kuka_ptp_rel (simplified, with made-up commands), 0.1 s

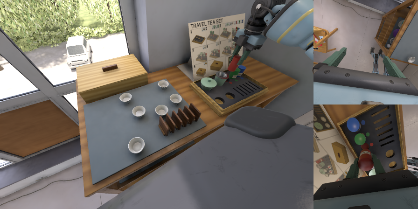R joints 125 79 -83 70 -93 103 -86, 453 -651 147, -2 0 -100, -97 23 2, 38. L joints 8 125 37 101 124 -94 30, 445 380 293, 0 0 -100, 0 -100 0, 110. Torso joints 370. Base. Head -30 51. Camera 193 -38 446, 55 -32 -78, -50 -87 0

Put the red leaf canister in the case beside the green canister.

R: PTP_REL {A1 -1.61, A2 0.35, A3 -0.38, A4 0.16, A5 0.42, A6 -1.95, A7 -0.13}
R: GRIP(0.0)
